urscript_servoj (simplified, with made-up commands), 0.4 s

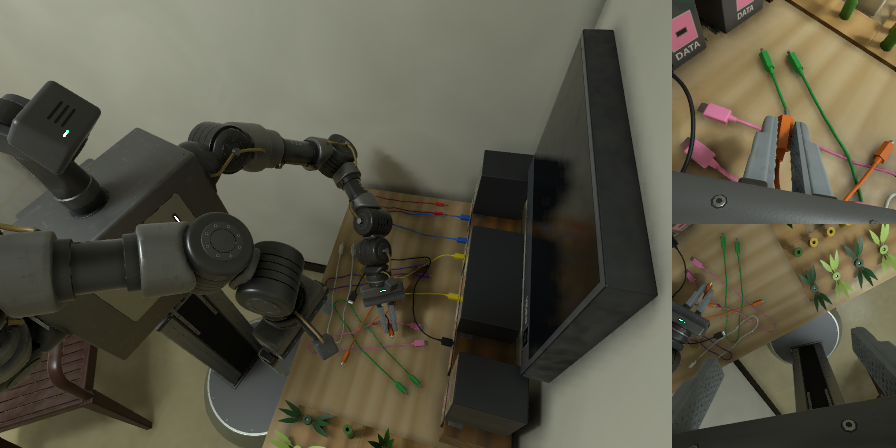R joints 146 -11 -131 96 -28 49 -155, 455 35 467, 0 0 -100, 0 -100 0, 110. L joints 13 51 -40 106 -29 -16 -132, 488 248 76, 53 -55 -64, -72 -70 0, 13. Torso joints 857. Base. Camera 692 -75 1084, -42 43 -80, 82 55 -13
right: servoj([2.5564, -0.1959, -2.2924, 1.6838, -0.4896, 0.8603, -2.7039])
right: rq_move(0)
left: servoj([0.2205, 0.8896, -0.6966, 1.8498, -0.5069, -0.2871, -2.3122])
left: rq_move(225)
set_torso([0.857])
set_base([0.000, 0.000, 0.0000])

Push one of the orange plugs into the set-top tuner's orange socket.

left: servoj([0.0865, 0.9153, -0.6122, 1.8845, -0.2967, -0.4572, -2.2127])
left: rq_move(255)
set_base([0.000, 0.000, -0.0001])
